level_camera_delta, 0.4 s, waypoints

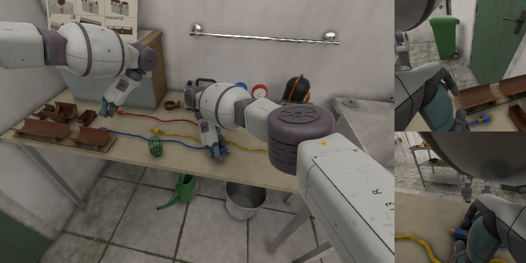R 109 592 502, 51 86 -5, -20 6 -98, 20, tips 24 30 133, 26 86 135, 8 54 92. L -347 449 601, -49 86 17, 23 -7 97, 20, tips 24 -30 133, 25 -86 135, 8 -54 93. Base. Head 16 43. Camera 593, 0 69 73, 100 0 0

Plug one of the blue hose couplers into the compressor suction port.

R499506500500500500501i499500500 L500500500t500500499i500500500m501500500 B500500500
